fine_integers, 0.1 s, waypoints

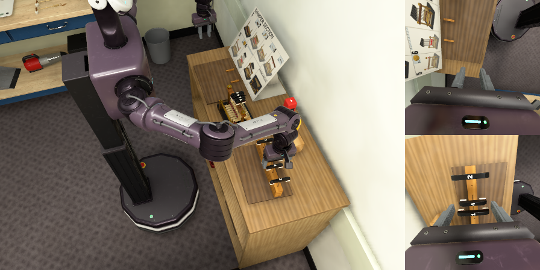R 540 -387 150, 0 0 -100, -100 6 0, 86. L 447 333 261, 0 0 -100, -100 -6 0, 33. Base. Camera 149 -869 1229, 11 54 -83, 96 -26 -4
54040,-38689,15009,-21473,22875,6,8559,44739,33319,26072,-22896,21510,28,3332,0,0,0

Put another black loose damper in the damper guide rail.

54065,-38711,12792,-21471,22876,9,8559,44738,33275,26086,-22766,21585,-27,3332,-58,19,2
